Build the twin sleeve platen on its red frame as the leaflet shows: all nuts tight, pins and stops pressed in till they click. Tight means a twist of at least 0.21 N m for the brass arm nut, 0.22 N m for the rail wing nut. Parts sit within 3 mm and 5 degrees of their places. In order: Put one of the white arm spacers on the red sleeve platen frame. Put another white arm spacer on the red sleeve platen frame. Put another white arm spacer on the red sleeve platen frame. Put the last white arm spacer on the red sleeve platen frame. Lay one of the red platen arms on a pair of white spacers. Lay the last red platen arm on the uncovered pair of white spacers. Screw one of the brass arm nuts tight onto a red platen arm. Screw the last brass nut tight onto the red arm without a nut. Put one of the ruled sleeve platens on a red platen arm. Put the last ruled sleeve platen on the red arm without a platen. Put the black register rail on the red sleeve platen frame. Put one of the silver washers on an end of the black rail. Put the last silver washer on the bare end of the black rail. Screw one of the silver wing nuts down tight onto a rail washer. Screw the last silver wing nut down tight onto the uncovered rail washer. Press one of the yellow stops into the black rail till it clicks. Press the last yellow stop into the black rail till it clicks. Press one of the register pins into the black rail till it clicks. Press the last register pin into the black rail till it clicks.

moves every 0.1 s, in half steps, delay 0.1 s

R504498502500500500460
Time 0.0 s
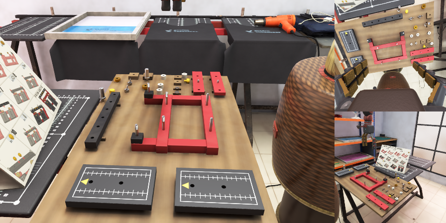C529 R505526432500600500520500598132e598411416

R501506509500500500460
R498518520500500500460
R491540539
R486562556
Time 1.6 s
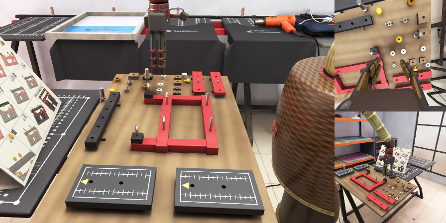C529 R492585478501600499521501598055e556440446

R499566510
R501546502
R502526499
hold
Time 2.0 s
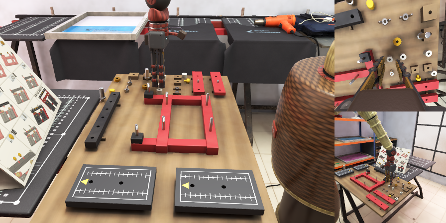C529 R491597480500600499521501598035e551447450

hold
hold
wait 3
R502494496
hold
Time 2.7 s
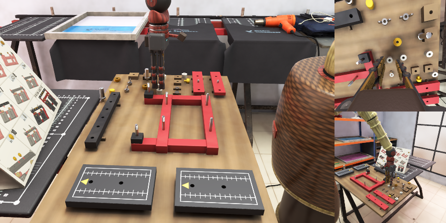C529 R491597480500600499520501598035e551447449

hold
hold
R500504500
R499514498
R499524498
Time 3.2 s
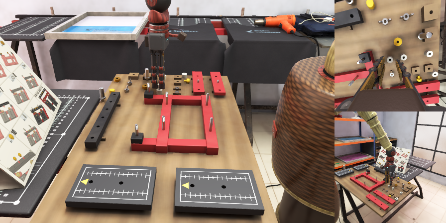C529 R491597480500600500520501598035e550448450

R499526498500498500479
R501522497
R503516498
R503508498
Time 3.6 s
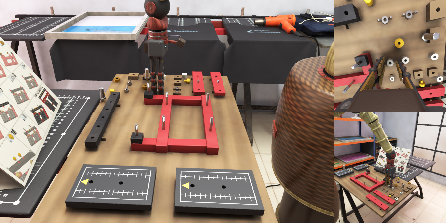C529 R490603480500600499520501598035e548451451

hold
hold
hold
hold
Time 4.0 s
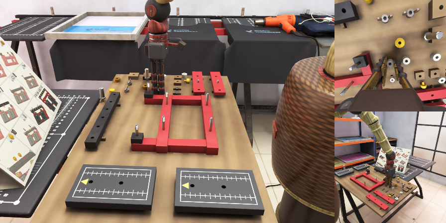C529 R491604479500600499520501598020e548452451

hold
R502496499501500502493
R502496499501500502504
hold
hold
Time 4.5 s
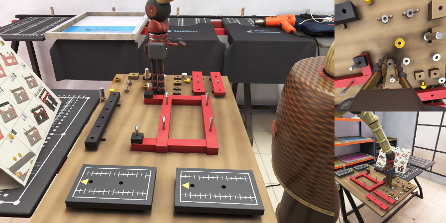C529 R491604480499600500520500598020e548451451

hold
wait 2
R502480499
R502460499
R500432500
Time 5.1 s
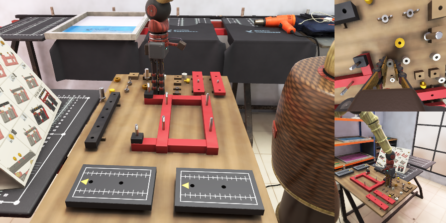C529 R490602480499600500520500598020e549449450

R502414496
R503404482
R506410461
R505432433
